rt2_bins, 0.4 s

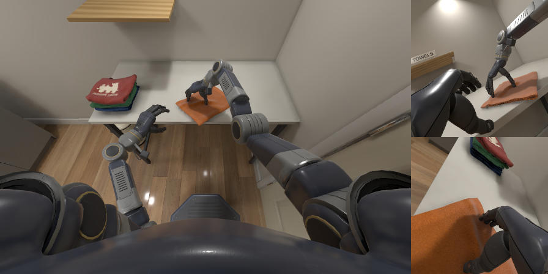R 656 45 20, 1 2 -100, 31 95 2, 91, tips 14 -4 124, 21 102 125, 4 102 125, -12 102 121, -28 102 104. L 479 184 82, 59 -48 -64, -64 21 -74, 70, tips 15 -4 124, 21 -89 125, 4 -89 125, -13 -90 121, -28 -91 109. Base. Head 0 60. Camera 100 1 584, 50 0 -87, 0 -100 0

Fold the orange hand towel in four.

0 117 128 128 127 129 147 17 128 128 128 128 127 128 128 128 128 128 128 128 128 128 128 128 128 128 128 128 128 69 128 128 128 128 128 128 128 128 128 128 128 128 128 128 128 128 128 128 128 128
